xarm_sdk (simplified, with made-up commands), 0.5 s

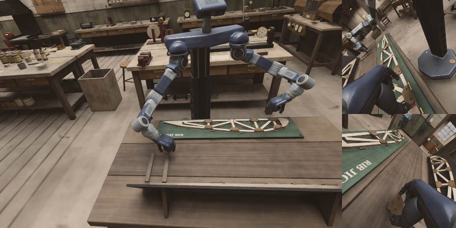R 515 -402 47, 1 0 -100, 25 97 0, 33, tips 15 13 124, 16 79 125, 7 44 69, -10 40 62, -21 39 56. L 430 304 89, 0 0 -100, 29 96 0, 43, tips 15 -7 124, 15 -87 125, 6 -43 74, -10 -41 66, -22 -39 59. Base. Camera 1238 -440 807, -81 9 -58, 19 98 -10
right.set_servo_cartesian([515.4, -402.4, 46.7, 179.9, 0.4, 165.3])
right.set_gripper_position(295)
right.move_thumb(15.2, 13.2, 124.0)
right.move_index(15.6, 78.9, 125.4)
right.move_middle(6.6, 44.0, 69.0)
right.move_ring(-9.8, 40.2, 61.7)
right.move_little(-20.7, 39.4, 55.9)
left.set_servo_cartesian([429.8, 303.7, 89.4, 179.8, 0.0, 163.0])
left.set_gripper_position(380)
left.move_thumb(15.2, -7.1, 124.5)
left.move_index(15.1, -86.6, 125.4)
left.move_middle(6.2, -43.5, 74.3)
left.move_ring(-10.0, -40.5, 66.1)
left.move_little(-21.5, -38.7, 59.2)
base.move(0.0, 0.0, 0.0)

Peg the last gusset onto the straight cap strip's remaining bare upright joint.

right.set_servo_cartesian([482.7, -304.7, 79.8, 179.9, 0.1, 165.3])
right.set_gripper_position(165)
right.move_thumb(16.1, 28.7, 122.1)
right.move_index(16.9, 64.0, 123.3)
right.move_middle(6.6, 44.0, 64.7)
right.move_ring(-9.7, 41.1, 57.3)
right.move_little(-20.7, 39.5, 52.8)
left.set_servo_cartesian([429.7, 303.8, 89.4, 179.9, 0.0, 163.0])
left.set_gripper_position(379)
left.move_thumb(15.4, -7.0, 124.5)
left.move_index(14.7, -86.7, 125.3)
left.move_middle(6.2, -43.7, 73.7)
left.move_ring(-10.0, -40.6, 65.9)
left.move_little(-21.2, -38.8, 59.3)
base.move(0.0, -0.1, 0.0)
